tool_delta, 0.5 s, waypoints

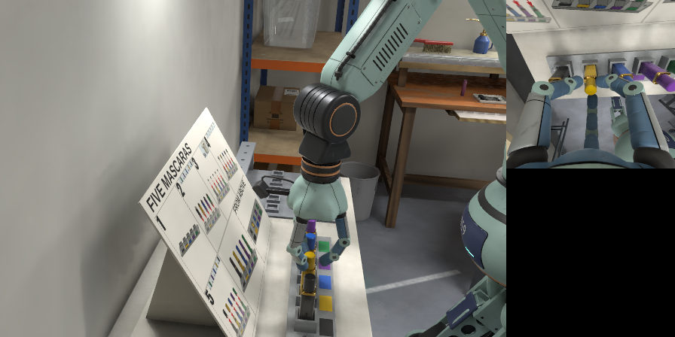R 115 464 689, 0 100 1, 64 0 77, 25, tips 0 -22 146, 17 7 146, -17 13 146. Base. Camera 559, 2 41 91, 100 -4 0

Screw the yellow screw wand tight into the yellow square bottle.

R500500498500500458502t500500501i502502501m498497500 B500500500
